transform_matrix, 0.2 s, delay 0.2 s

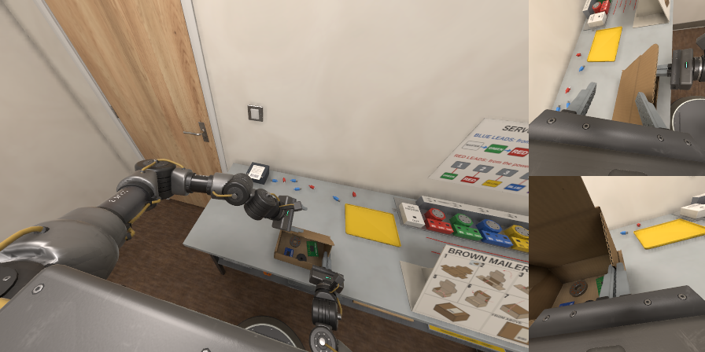R 455 -158 898, 97 -7 -22, -7 -100 -1, 2. L 495 -26 1063, 33 -66 -67, -89 1 -45, 70. Base. Camera 129 18 1641, 68 18 -71, 26 -97 0
right matrix: 0.223 -0.074 0.972 0.455 -0.028 -0.997 -0.070 -0.158 0.974 -0.011 -0.225 0.898; gripper: 0.002
left matrix: -0.308 -0.892 0.332 0.495 -0.747 0.010 -0.665 -0.026 0.589 -0.453 -0.669 1.063; gripper: 0.070
base: 0.000 0.000 0.000

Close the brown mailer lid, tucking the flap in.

right matrix: 0.238 -0.079 0.968 0.456 -0.025 -0.997 -0.076 -0.158 0.971 -0.006 -0.239 0.896; gripper: 0.000
left matrix: -0.242 -0.938 0.246 0.472 -0.760 0.026 -0.650 -0.024 0.603 -0.344 -0.719 1.020
